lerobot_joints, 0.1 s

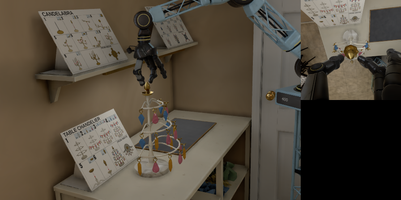R joints 33 39 11 69 -7 74 134, 772 -357 466, 0 0 -100, -92 -40 0, 39, tips 0 -32 175, 30 109 169, 0 30 178, -30 106 170. Torso joints 653. Base. Camera 1506 1060 788, -45 -85 -26, -88 48 -5
{"j1.pos": 32.8, "j2.pos": 38.8, "j3.pos": 10.9, "j4.pos": 68.6, "j5.pos": -7.0, "j6.pos": 73.5, "j7.pos": 134.2, "grip.pos": 26, "thumb_x.pos": 0.0, "thumb_y.pos": -32.3, "thumb_z.pos": 175.4, "index_x.pos": 30.3, "index_y.pos": 108.5, "index_z.pos": 169.5, "middle_x.pos": 0.0, "middle_y.pos": 30.4, "middle_z.pos": 178.0, "ring_x.pos": -30.3, "ring_y.pos": 106.3, "ring_z.pos": 170.3, "t1.pos": 652.7, "forward.pos": 0.0, "left.pos": 0.0, "turn_left.pos": 0.0}

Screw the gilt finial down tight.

{"j1.pos": 32.3, "j2.pos": 35.5, "j3.pos": 10.9, "j4.pos": 71.4, "j5.pos": -9.0, "j6.pos": 70.8, "j7.pos": 131.0, "grip.pos": 33, "thumb_x.pos": 0.0, "thumb_y.pos": -37.6, "thumb_z.pos": 175.3, "index_x.pos": 30.3, "index_y.pos": 122.5, "index_z.pos": 159.0, "middle_x.pos": 0.0, "middle_y.pos": 35.0, "middle_z.pos": 177.8, "ring_x.pos": -30.3, "ring_y.pos": 121.0, "ring_z.pos": 159.5, "t1.pos": 652.7, "forward.pos": 0.0, "left.pos": 0.0, "turn_left.pos": 0.0}
